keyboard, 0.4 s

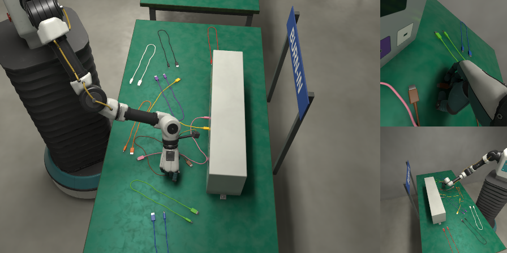R -20 1347 704, 7 100 0, -6 1 -100, 16, tips 16 26 106, 17 69 108, 6 44 70, -10 40 62, -22 40 56. Base. Camera 1344, 3 82 57, 100 -3 0

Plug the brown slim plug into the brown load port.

> a3 r1 s3 q7 j1 x2 thumb 1 2 -1 index 1 -3 -1 middle 0 -1 1 ring 0 0 1 little 0 -1 2
